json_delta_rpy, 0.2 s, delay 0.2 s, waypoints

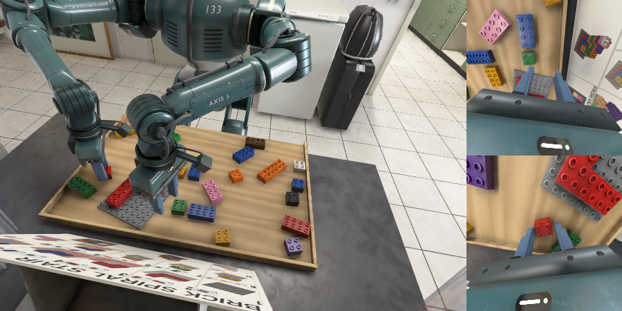R 504 -113 36, -1 0 -100, 85 53 0, 41. L 585 111 101, 0 1 -100, 99 -17 0, 41. Base. Camera 872 296 549, -71 -13 -69, -25 96 8

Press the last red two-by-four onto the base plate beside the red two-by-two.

{"right": {"position": {"x": 0.8, "y": -0.5, "z": 10.5}, "rotation": {"roll": -0.1, "pitch": -0.2, "yaw": 0.5}}, "left": {"position": {"x": -6.0, "y": 21.5, "z": -2.5}, "rotation": {"roll": 0.0, "pitch": 0.0, "yaw": -0.9}}, "base": {"forward": -0.3, "left": -0.2, "turn_left": 0.0}}
